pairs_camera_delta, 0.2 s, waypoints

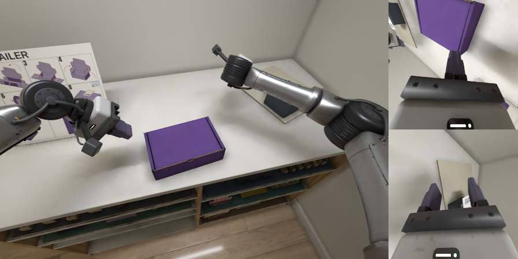R 173 -225 669, 29 -31 91, 50 -76 -42, 58. L -180 4 461, 59 35 73, -75 57 33, 0. Base. Head -25 51. Camera 525, 0 -63 -78

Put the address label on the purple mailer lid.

R: position x=+19 y=-7 z=+11 rotation rx=+3.0 ry=+5.2 rz=+8.0 | L: position x=+0 y=+0 z=+0 rotation rx=-0.1 ry=+0.1 rz=+0.0 | base forward=+0 left=+0 turn_left=+0.0
